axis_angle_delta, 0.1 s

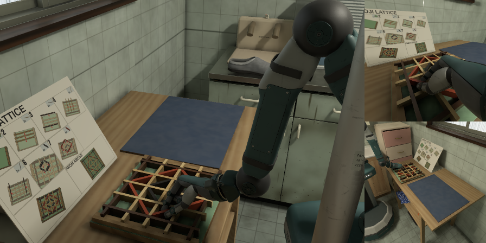R 188 472 42, -29 63 -72, 86 50 9, 0, tips 17 35 125, 17 55 126, 6 40 64. Base. Camera -541 377 662, 89 8 -45, 9 -100 1

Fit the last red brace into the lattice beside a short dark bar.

position: 0.0 0.0 -0.1; gripper: 0.4; thumb: -0.1 -0.6 0.0; index: -0.1 0.6 0.0; middle: 0.0 0.0 0.1
base: 0.0 0.0 0.0
